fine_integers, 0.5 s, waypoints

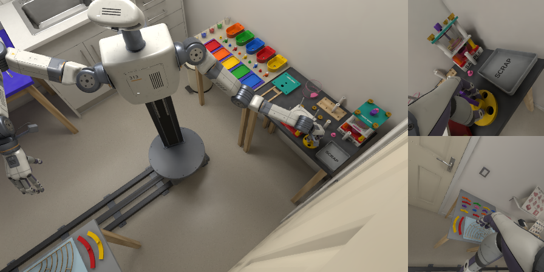R 390 -488 405, 0 0 -100, 100 0 0, 96, tips 15 -12 123, 21 106 124, 4 106 125, -13 107 122, -28 104 102. L 455 738 30, 0 0 -100, -1 -100 0, 21, tips 15 -28 125, 24 -64 126, 6 -64 126, -9 -40 66, -21 -39 60. Base. Camera 891 60 1276, -46 9 -88, 30 95 -6
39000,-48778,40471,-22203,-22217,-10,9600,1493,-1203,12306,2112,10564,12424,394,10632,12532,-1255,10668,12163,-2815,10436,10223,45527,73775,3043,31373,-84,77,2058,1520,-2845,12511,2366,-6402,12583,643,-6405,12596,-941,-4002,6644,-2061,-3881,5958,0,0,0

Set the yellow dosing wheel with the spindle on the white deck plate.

39015,-48761,40471,-22203,-22217,-6,9600,1492,-1200,12307,2112,10562,12425,393,10631,12533,-1256,10666,12164,-2815,10434,10224,45533,73733,5729,31363,-86,66,283,1635,-4694,11934,2283,-5566,12332,550,-5557,12227,-973,-3996,6124,-1984,-3889,5479,3,0,-2
